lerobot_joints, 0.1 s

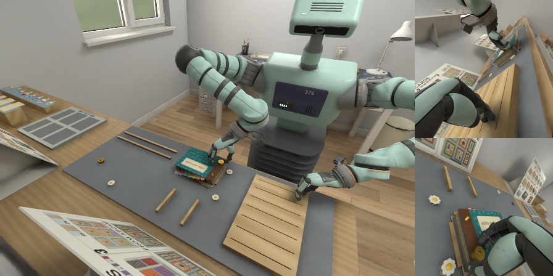R joints 117 55 -101 123 -144 118 -73, 475 -164 873, 0 0 -100, 57 -82 0, 28, tips 12 19 105, 20 59 105, 5 60 105. L joints -66 143 61 121 140 14 -51, 480 97 857, 24 -34 -91, -51 76 -41, 0, tips 10 -49 98, 16 -32 100, 2 -41 104. Torso joints 150. Base. Camera 958 35 1345, -72 -38 -58, -48 88 2
{"right_j1.pos": 117.0, "right_j2.pos": 54.8, "right_j3.pos": -101.0, "right_j4.pos": 123.3, "right_j5.pos": -143.8, "right_j6.pos": 118.2, "right_j7.pos": -72.9, "right_grip.pos": 35, "right_thumb_x.pos": 12.1, "right_thumb_y.pos": 18.8, "right_thumb_z.pos": 104.5, "right_index_x.pos": 19.7, "right_index_y.pos": 59.4, "right_index_z.pos": 104.9, "right_middle_x.pos": 5.4, "right_middle_y.pos": 60.1, "right_middle_z.pos": 104.8, "left_j1.pos": -66.0, "left_j2.pos": 143.0, "left_j3.pos": 60.8, "left_j4.pos": 120.7, "left_j5.pos": 140.3, "left_j6.pos": 14.3, "left_j7.pos": -50.9, "left_grip.pos": 0, "left_thumb_x.pos": 10.2, "left_thumb_y.pos": -49.5, "left_thumb_z.pos": 97.9, "left_index_x.pos": 16.4, "left_index_y.pos": -32.2, "left_index_z.pos": 100.3, "left_middle_x.pos": 2.2, "left_middle_y.pos": -41.2, "left_middle_z.pos": 104.5, "t1.pos": 149.6, "forward.pos": 0.0, "left.pos": 0.0, "turn_left.pos": 0.0}

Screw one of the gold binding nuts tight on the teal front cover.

{"right_j1.pos": 117.2, "right_j2.pos": 55.2, "right_j3.pos": -100.8, "right_j4.pos": 123.4, "right_j5.pos": -143.2, "right_j6.pos": 118.3, "right_j7.pos": -73.0, "right_grip.pos": 39, "right_thumb_x.pos": 12.0, "right_thumb_y.pos": 18.9, "right_thumb_z.pos": 104.6, "right_index_x.pos": 19.8, "right_index_y.pos": 64.3, "right_index_z.pos": 105.6, "right_middle_x.pos": 5.4, "right_middle_y.pos": 63.7, "right_middle_z.pos": 106.5, "left_j1.pos": -66.4, "left_j2.pos": 143.2, "left_j3.pos": 60.9, "left_j4.pos": 120.4, "left_j5.pos": 140.2, "left_j6.pos": 14.1, "left_j7.pos": -50.7, "left_grip.pos": 0, "left_thumb_x.pos": 10.2, "left_thumb_y.pos": -38.5, "left_thumb_z.pos": 104.9, "left_index_x.pos": 20.4, "left_index_y.pos": -38.2, "left_index_z.pos": 101.3, "left_middle_x.pos": 3.2, "left_middle_y.pos": -40.2, "left_middle_z.pos": 104.5, "t1.pos": 149.1, "forward.pos": 0.1, "left.pos": 0.0, "turn_left.pos": 0.0}
